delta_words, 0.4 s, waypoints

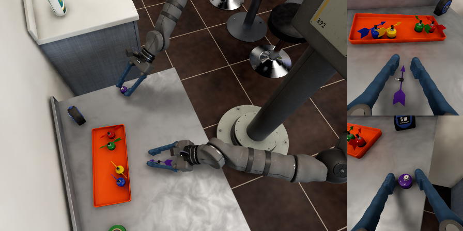R -205 863 544, -60 59 -54, -67 0 74, 44. L -67 844 229, -84 54 8, 10 0 100, 26. Camera 884, 1 90 43, 100 -1 0

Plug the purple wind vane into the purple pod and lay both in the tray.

R right 0 tipaway 0 close 44 L right 0
